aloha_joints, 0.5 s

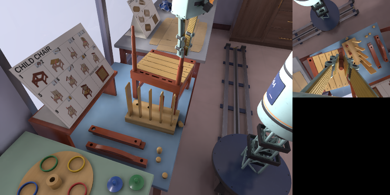R joints -4 29 134 -1 17 38, 564 35 403, 0 0 -100, 55 83 -1, 18. Torso joints 226. Base. Camera 479 778 819, 24 -68 -70, -94 -33 0
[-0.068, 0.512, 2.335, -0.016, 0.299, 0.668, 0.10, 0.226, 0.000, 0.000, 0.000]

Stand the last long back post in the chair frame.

[-0.068, 0.512, 2.335, -0.016, 0.299, 0.668, 0.18, 0.226, 0.000, 0.000, 0.000]
